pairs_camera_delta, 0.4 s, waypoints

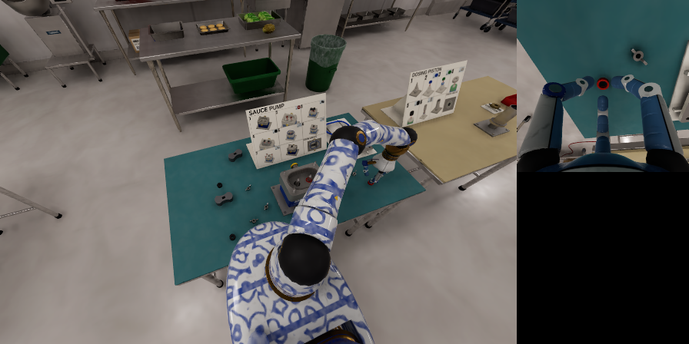R 540 23 903, 0 60 80, 39 -74 55, 30, tips 0 -23 147, 20 11 146, -20 12 147. Base. Head -20 54. Camera 808, 0 -58 -81

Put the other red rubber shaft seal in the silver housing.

position x=+17 y=+3 z=+10 rotation rx=+1.0 ry=+4.8 rz=+5.8 grip=+1 thumb thumb_x=+0 thumb_y=+1 thumb_z=+0 index index_x=+0 index_y=+0 index_z=+0 middle middle_x=+0 middle_y=+0 middle_z=+0 | base forward=+0 left=+0 turn_left=+0.0
